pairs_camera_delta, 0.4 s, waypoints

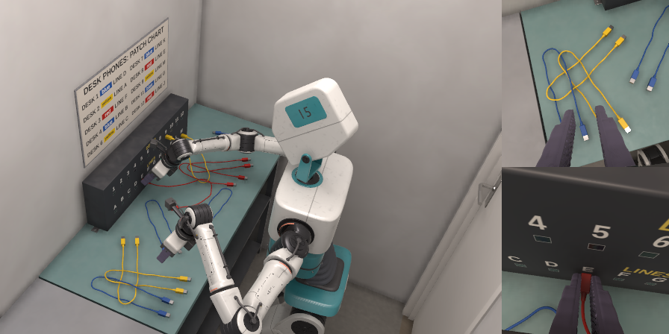R -398 49 2001, -61 43 67, 37 -59 72, 13. L -257 262 1575, -46 51 73, 50 -53 69, 28. Camera 1472, 12 -74 -66

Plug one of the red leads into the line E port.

R: position x=+0 y=+0 z=+0 rotation rx=+0.3 ry=-1.3 rz=+0.7 grip=+15 | L: position x=-2 y=+0 z=+0 rotation rx=+0.0 ry=+0.1 rz=-0.1
